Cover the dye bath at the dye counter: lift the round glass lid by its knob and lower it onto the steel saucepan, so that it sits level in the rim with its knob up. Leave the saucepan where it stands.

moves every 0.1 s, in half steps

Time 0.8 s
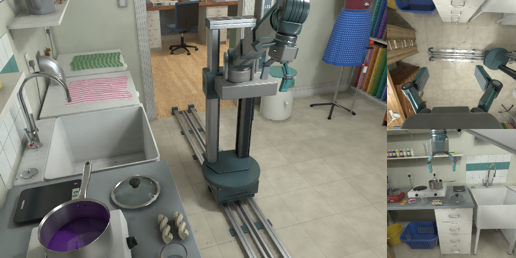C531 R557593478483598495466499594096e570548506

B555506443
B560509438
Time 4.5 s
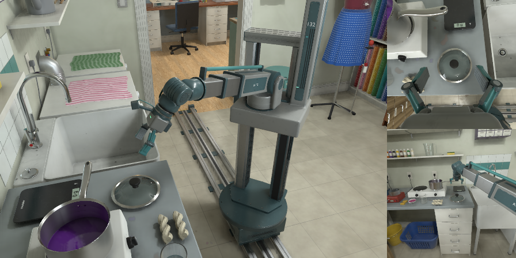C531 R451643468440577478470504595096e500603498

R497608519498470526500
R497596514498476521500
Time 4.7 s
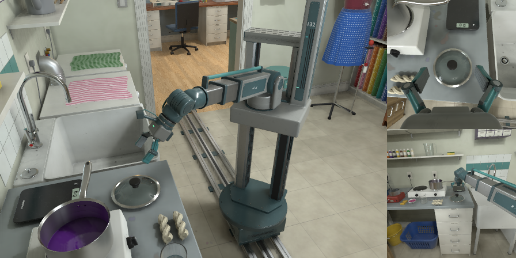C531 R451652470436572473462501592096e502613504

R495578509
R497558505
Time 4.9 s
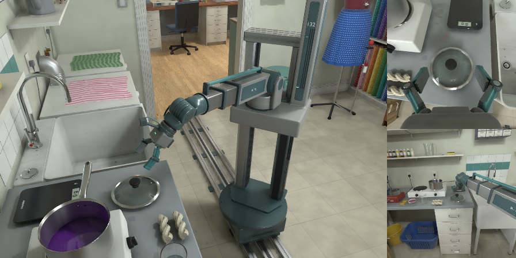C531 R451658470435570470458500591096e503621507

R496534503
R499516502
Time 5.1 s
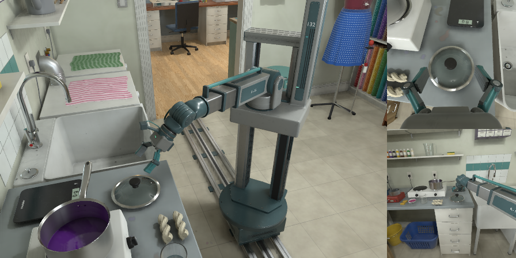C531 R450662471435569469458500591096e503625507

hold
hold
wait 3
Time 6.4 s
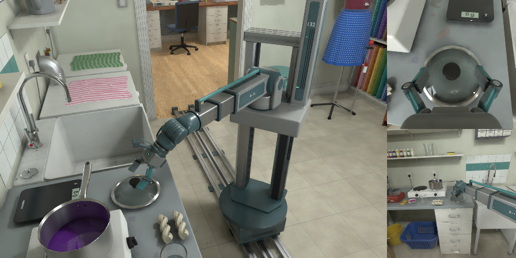C531 R443677466435569470458500591096e496637503

R492516494
hold
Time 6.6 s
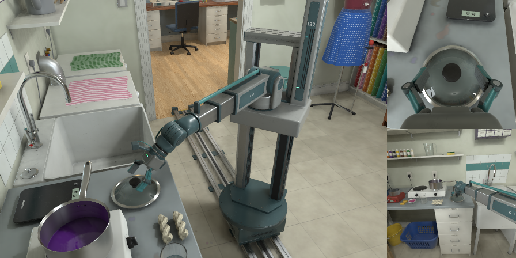C531 R442678465434569470458499591096e496638502

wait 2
R500500500500500500460
R500500500500500500460
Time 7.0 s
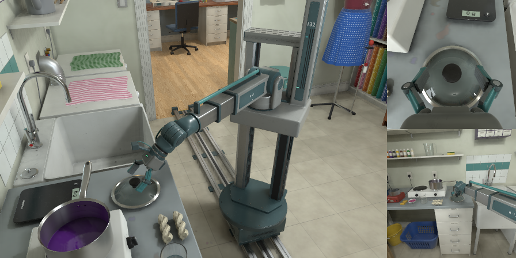C531 R442678465434569470458499591096e495639501

R500500500500500500460
hold
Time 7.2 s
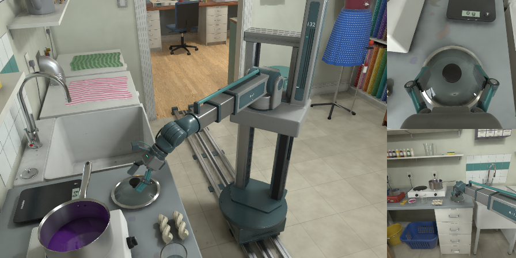C531 R442678465434569470458499591091e495639501

R500500500500500500460
R500500500500500500460
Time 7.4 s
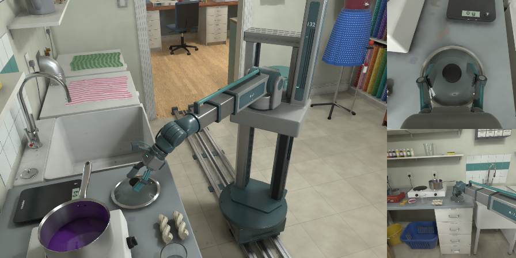C531 R442678465434569470458499591058e495639501

R500500500500500500462
hold
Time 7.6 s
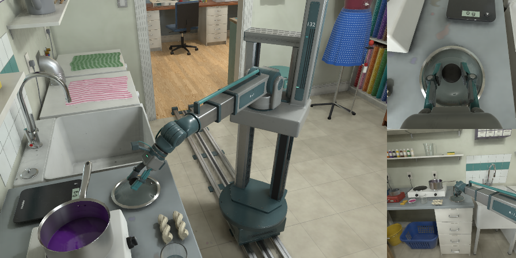C531 R442678465434569470458499591040e495638502

hold
hold
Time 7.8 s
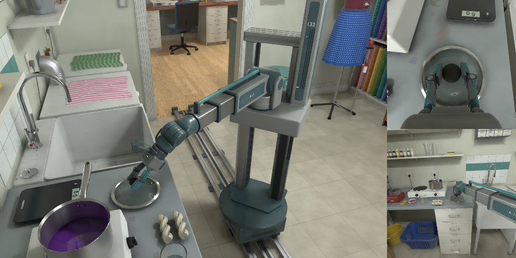C531 R442678465434569470458499591039e495638502

R500498500
R500476500
R500448500
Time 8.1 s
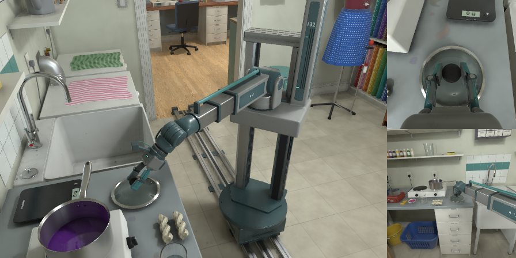C531 R442677465434569470458499591039e495638502

R502412501
R502386501
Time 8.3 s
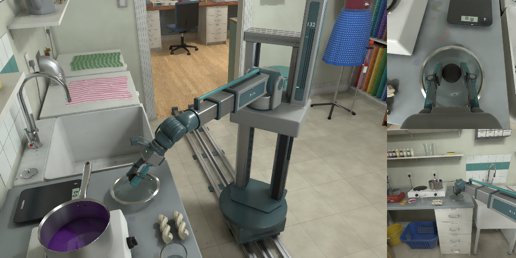C531 R442671465435569470458499591039e495633501

R501370498
R498360495
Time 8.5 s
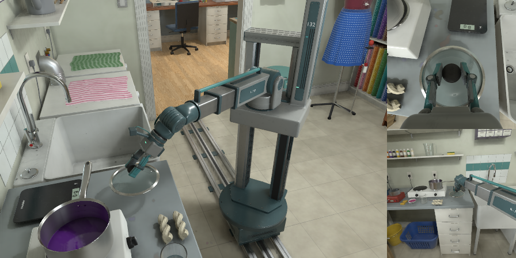C531 R442663465435570470458499591039e495624501

R496358487
R493358474
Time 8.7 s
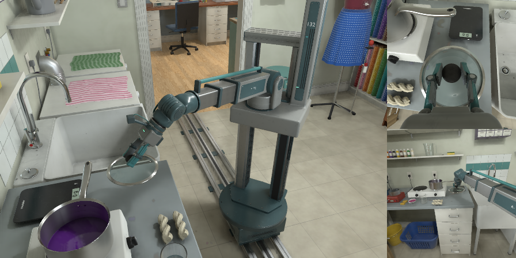C531 R442649465435570470458499591039e495613500

R488364458
R483372442
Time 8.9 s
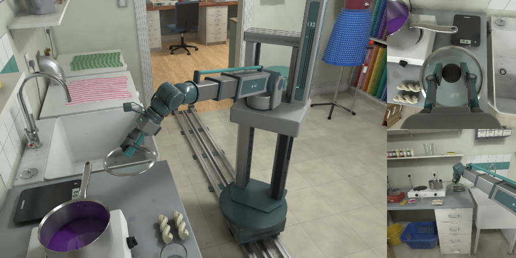C531 R441637462435570470458499591039e494603497

R476388420
R470404404
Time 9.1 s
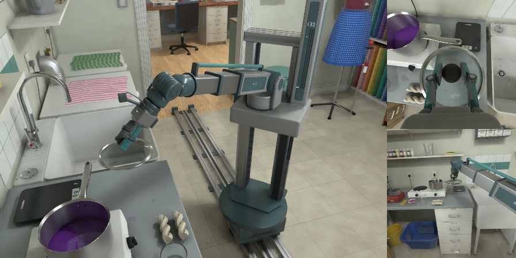C531 R439627456435570470458499591039e492595491

R466426386
R464446376
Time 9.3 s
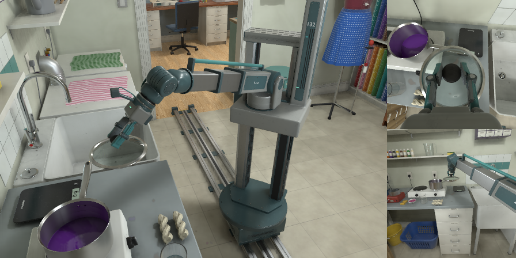C531 R437620447435570470458499591039e488588482

R463470366
R461486366
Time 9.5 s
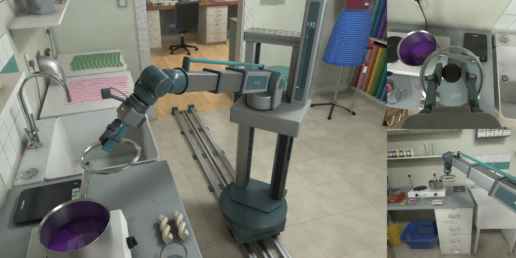C531 R434617438435570470458499591039e485585472

R462502364
R462510364
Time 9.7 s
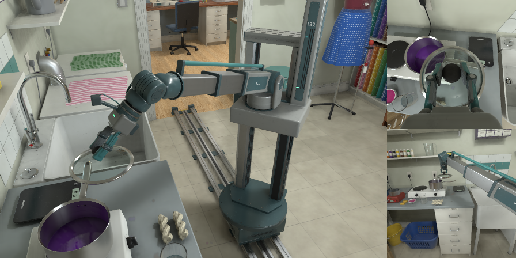C531 R430617424434570470458499591039e481584461

R462516364
R461518366
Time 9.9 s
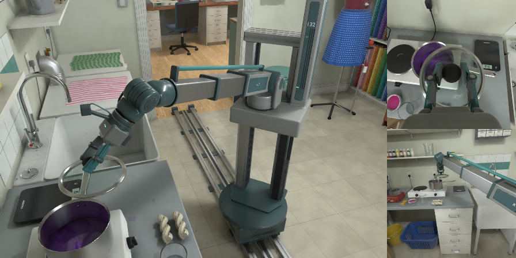C531 R427618416434569470458499591039e477585449

R464518376
R470514392
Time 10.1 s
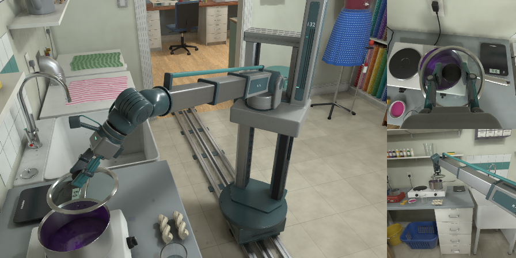C531 R423620401434569470458499591039e474587439

R477510417
R484508438
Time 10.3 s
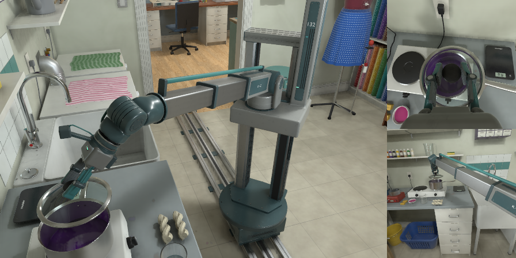C531 R421621395434569470458499591039e471587431

R491504464
hold
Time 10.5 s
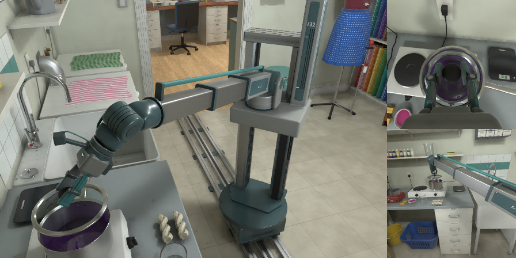C531 R420622389434569470458499591039e470588427

hold
hold
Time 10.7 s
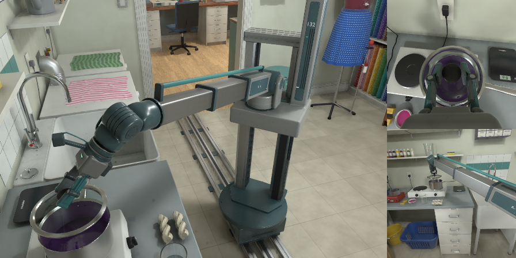C531 R420622389434569470458499591039e470588427

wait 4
R501514503
R499532506
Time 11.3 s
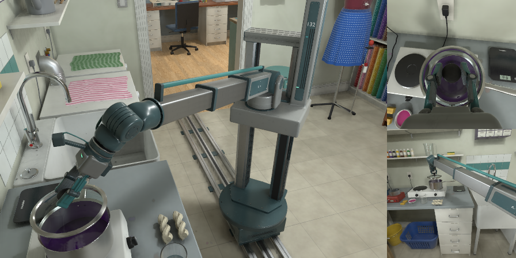C531 R420622389434569470458499591039e470589427

R499546506
R499550506
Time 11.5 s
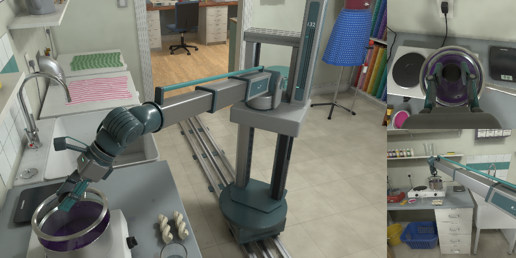C531 R420626389434569470458499591039e470592427

R500544504
R501536503
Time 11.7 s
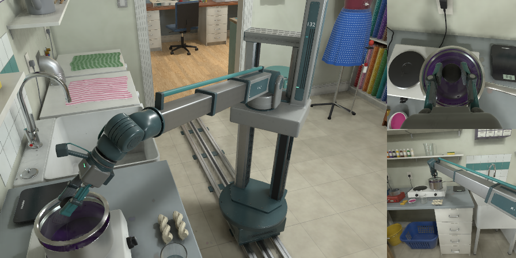C531 R420630390434569470458499591039e470596428

R500526500
R502520501
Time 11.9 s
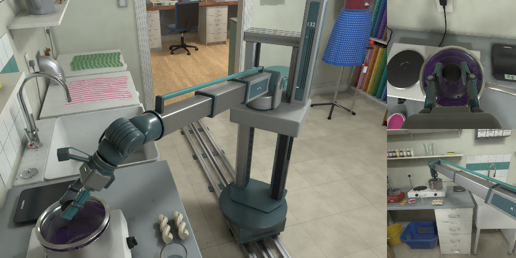C531 R420633390434569470458499591039e470598428

R502516501
R502512501
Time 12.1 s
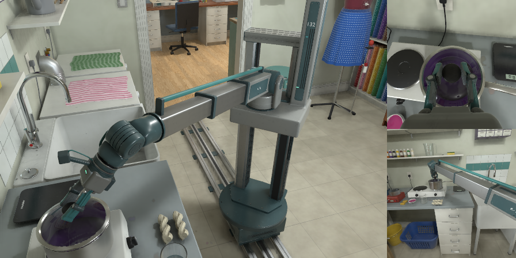C531 R420635390434569470458499591039e470600428

hold
hold
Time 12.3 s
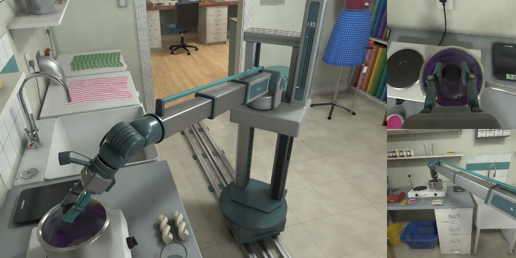C531 R420635390434569470458499591039e470600428

R500504500500500500517
hold
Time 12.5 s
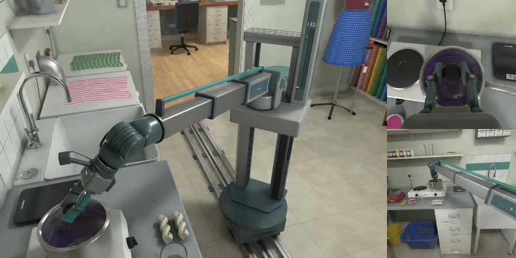C531 R420635390434569470458499591039e470600428

hold
hold
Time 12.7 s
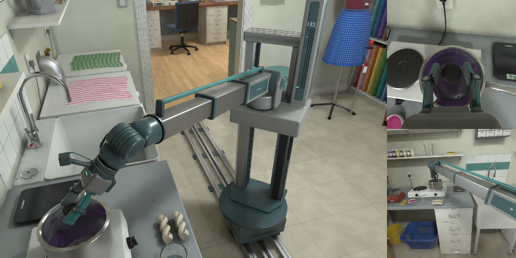C531 R420636390434569470458499591052e470601428

R500498500
hold
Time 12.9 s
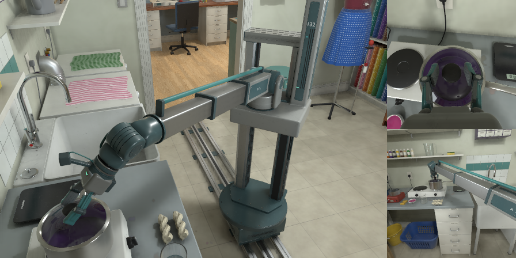C531 R420636390434569470458499591056e470601428

R502498501500500500540
R509492505
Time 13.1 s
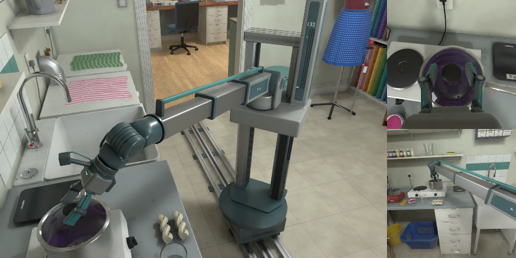C531 R420635390434569470458499591062e470600428

R520480510
R535466515
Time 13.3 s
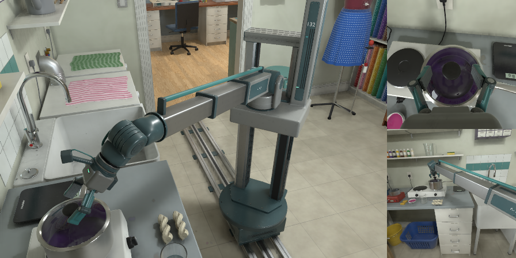C531 R422634391434569470458499591092e471599428

R547454522499500497500
R561442529
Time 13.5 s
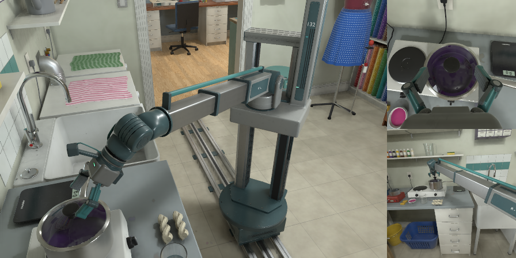C531 R426630393435570470458500591096e475596430

R570430534
R578424537502500496500
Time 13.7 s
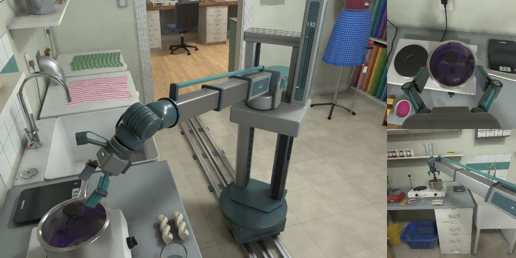C531 R432624396435570470458500591096e480591433

R579422538
R574428535502498496500
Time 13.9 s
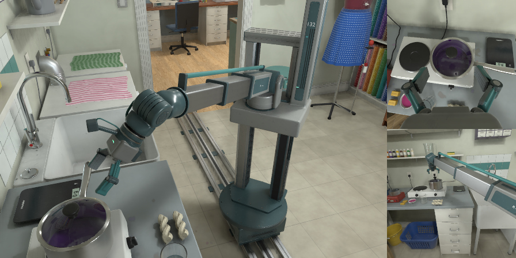C531 R439617399436571470458500591096e485585436

R565438531
R551452524
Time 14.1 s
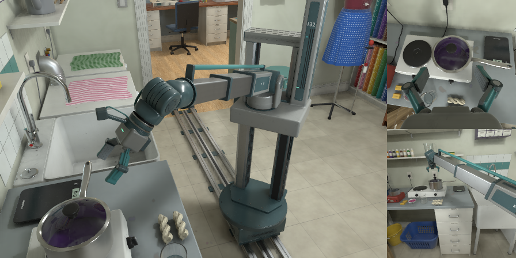C531 R444612402437571470457500590096e490580439

R538464517501500498500
R523478512
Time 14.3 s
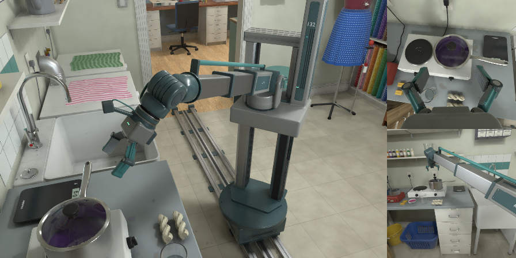C531 R447609403437571470457500590096e494577441

hold
hold
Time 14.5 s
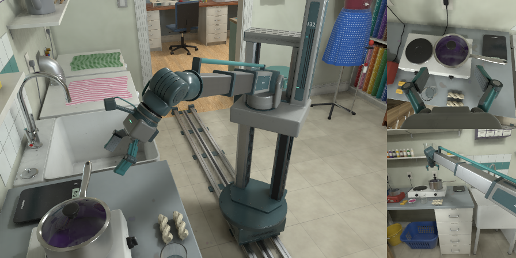C531 R448608403437572470457500590096e495575441

hold
hold
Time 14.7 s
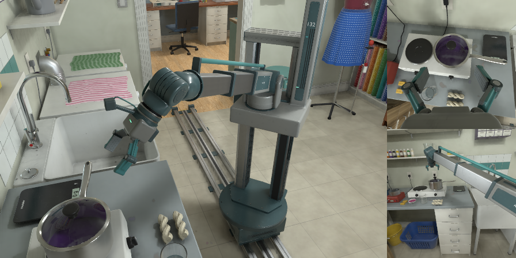C531 R448608403437572470457500590096e495575441

hold
hold
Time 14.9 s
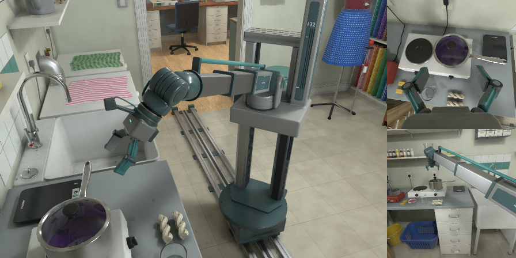C531 R448608403437572470457500590096e495575441

hold
hold
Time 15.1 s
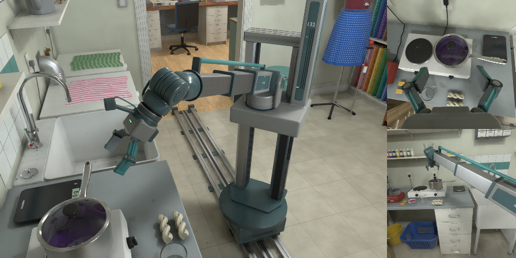C531 R448608403437572470457500590096e495575441

done
